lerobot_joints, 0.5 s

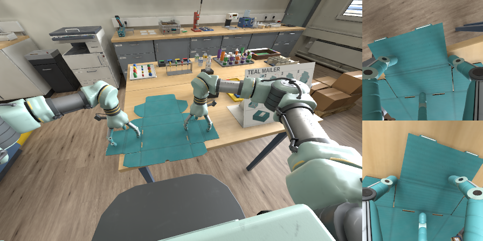R joints 88 35 -95 91 -119 103 39, 521 -186 19, -8 2 -100, -96 26 8, 110, tips 0 -63 147, 55 31 147, -55 31 147. L joints 90 35 -98 90 -117 101 38, 523 187 19, -8 -2 -100, 96 25 -8, 110, tips 0 63 147, 55 -32 147, -55 -32 147. Torso joints 325. Base. Head -11 46. Camera 105 -16 511, 68 -13 -72, -19 -98 0
{"right_j1.pos": 88.3, "right_j2.pos": 35.4, "right_j3.pos": -95.3, "right_j4.pos": 91.3, "right_j5.pos": -119.2, "right_j6.pos": 102.5, "right_j7.pos": 38.9, "right_grip.pos": 77, "right_thumb_x.pos": 0.0, "right_thumb_y.pos": -62.9, "right_thumb_z.pos": 146.6, "right_index_x.pos": 54.5, "right_index_y.pos": 31.5, "right_index_z.pos": 146.5, "right_middle_x.pos": -54.6, "right_middle_y.pos": 31.5, "right_middle_z.pos": 146.6, "left_j1.pos": 90.1, "left_j2.pos": 35.0, "left_j3.pos": -98.1, "left_j4.pos": 90.5, "left_j5.pos": -116.9, "left_j6.pos": 100.6, "left_j7.pos": 38.4, "left_grip.pos": 78, "left_thumb_x.pos": 0.0, "left_thumb_y.pos": 63.3, "left_thumb_z.pos": 146.6, "left_index_x.pos": 54.7, "left_index_y.pos": -31.6, "left_index_z.pos": 146.7, "left_middle_x.pos": -54.7, "left_middle_y.pos": -31.6, "left_middle_z.pos": 146.7, "t1.pos": 325.4, "forward.pos": 0.0, "left.pos": 0.0, "turn_left.pos": 0.0, "pan.pos": -11.2, "tilt.pos": 45.8}

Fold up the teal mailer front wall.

{"right_j1.pos": 89.8, "right_j2.pos": 36.6, "right_j3.pos": -93.3, "right_j4.pos": 97.0, "right_j5.pos": -119.9, "right_j6.pos": 103.7, "right_j7.pos": 46.4, "right_grip.pos": 59, "right_thumb_x.pos": 0.0, "right_thumb_y.pos": -50.9, "right_thumb_z.pos": 146.5, "right_index_x.pos": 41.9, "right_index_y.pos": 24.3, "right_index_z.pos": 146.5, "right_middle_x.pos": -42.1, "right_middle_y.pos": 24.1, "right_middle_z.pos": 146.7, "left_j1.pos": 92.1, "left_j2.pos": 35.0, "left_j3.pos": -98.0, "left_j4.pos": 90.5, "left_j5.pos": -115.8, "left_j6.pos": 102.7, "left_j7.pos": 37.4, "left_grip.pos": 77, "left_thumb_x.pos": 0.0, "left_thumb_y.pos": 62.5, "left_thumb_z.pos": 146.8, "left_index_x.pos": 54.6, "left_index_y.pos": -31.3, "left_index_z.pos": 146.2, "left_middle_x.pos": -54.6, "left_middle_y.pos": -31.3, "left_middle_z.pos": 146.2, "t1.pos": 325.4, "forward.pos": 0.0, "left.pos": -0.1, "turn_left.pos": 0.0, "pan.pos": -11.2, "tilt.pos": 45.8}
